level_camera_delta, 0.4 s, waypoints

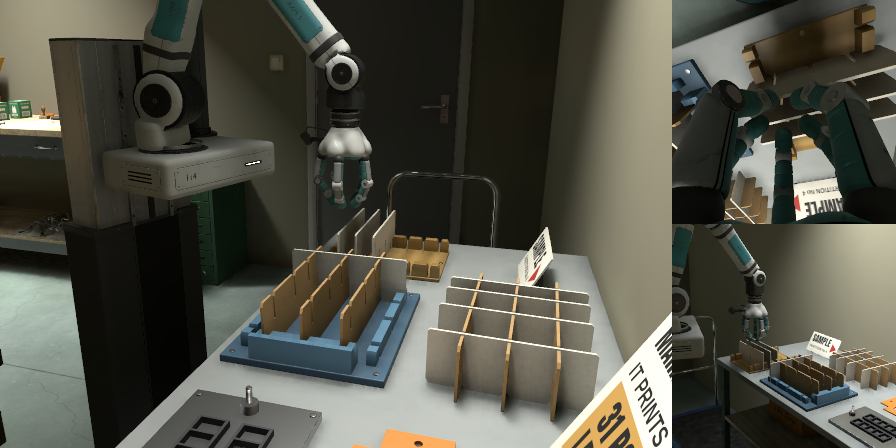R 18 281 1135, 0 100 0, 100 0 3, 30, tips 0 -23 147, 22 -7 147, 13 19 147, -14 18 147, -22 -7 147. Base. Camera 416, 0 28 96, 100 0 0

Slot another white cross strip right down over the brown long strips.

R511518537500533500501i500500500m501499500r500500500l500501500
